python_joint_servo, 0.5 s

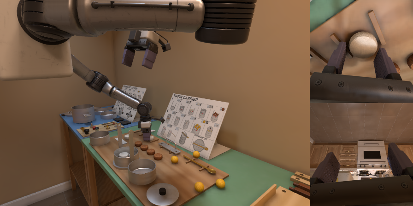R joints 79 52 -68 140 117 -104 81, 277 -196 1332, -36 0 -93, 18 -98 -7, 94. L joints 50 25 -89 67 60 -61 11, 524 158 895, 4 -3 -100, -63 -78 0, 56. Torso joints 675. Base. Camera -31 -741 1331, 55 81 -21, 82 -57 -3
right.servo_j([1.375, 0.900, -1.193, 2.436, 2.040, -1.809, 1.417])
right.gripper.move(0.094)
left.servo_j([0.879, 0.428, -1.546, 1.176, 1.040, -1.057, 0.193])
left.gripper.move(0.056)
torso.move(0.675)
base.move(0.000, 0.000, 0.000)

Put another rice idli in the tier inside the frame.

left.servo_j([0.880, 0.429, -1.546, 1.180, 1.040, -1.059, 0.194])
left.gripper.move(0.048)
